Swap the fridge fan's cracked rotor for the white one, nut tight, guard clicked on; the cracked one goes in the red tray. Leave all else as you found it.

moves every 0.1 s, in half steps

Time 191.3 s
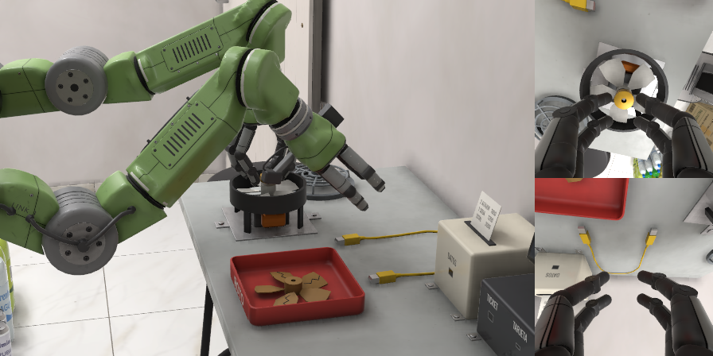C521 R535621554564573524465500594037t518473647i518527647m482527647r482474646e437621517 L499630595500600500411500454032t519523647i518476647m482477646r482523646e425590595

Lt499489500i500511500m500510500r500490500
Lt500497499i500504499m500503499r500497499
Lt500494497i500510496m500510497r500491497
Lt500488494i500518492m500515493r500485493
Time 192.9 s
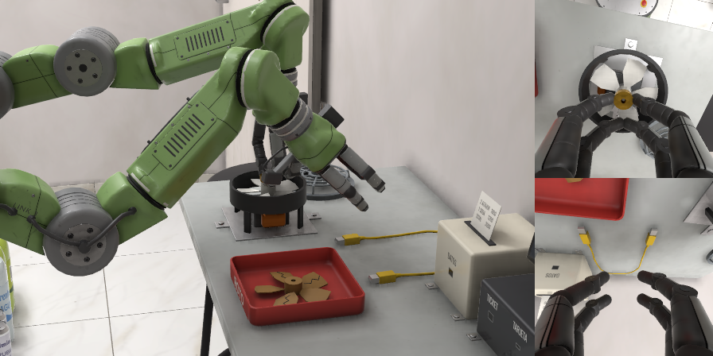C521 R535621554564573524465500594037t518473647i518527647m482527647r482474646e437621517 L505630592499600500474499597020t519517646i518481646m482494643r482506642e430582594

L495498480500618498500e501500492
L492498483500618498500e499504492
L488498483500618500500e497504494
L484500486500616500500e495502495
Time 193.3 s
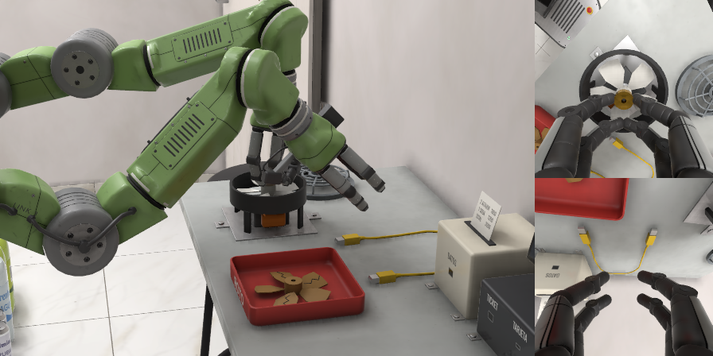C521 R535621554564573524465500594037t518473647i518527647m482527647r482474646e437621517 L505630588500600500559500581019t518517646i518482646m482494643r482506642e429583592

L480500488500618500500e491506495
Re502502500 L479498493500618500500e488502498
L477498497500618500500e488502500
L478500501500618500500e488504502
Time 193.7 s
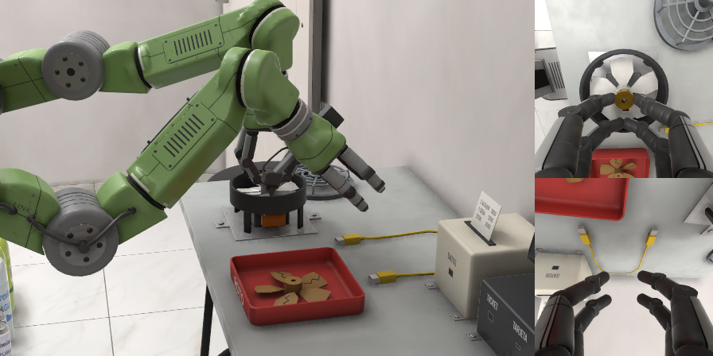C521 R535621554564573524465500594037t518473647i518527647m482527647r482474646e437621517 L501630587501600500600499505019t519518647i518482646m482494643r482506642e425583592

Re502500500 L478500505500616500500e488502504
Re502502502 L479498509500616500500e489498506
L481500512500618502500e495502507
L486500516500618502500e495504507
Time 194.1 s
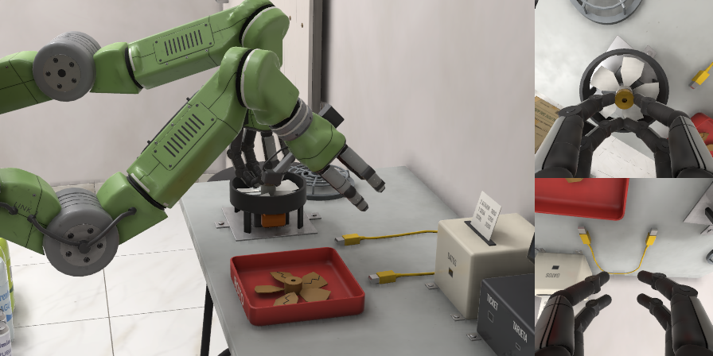C521 R535621554564573524465500594037t518473647i518527647m482527647r482474646e437621517 L498630588500600500567500426019t519518647i518482646m482494643r482506642e422584592

L488498518500616500500e499502508
L492500515500602500500e501502506
Re502502502 L496500513500580500500e501494506
L495498509500550500500
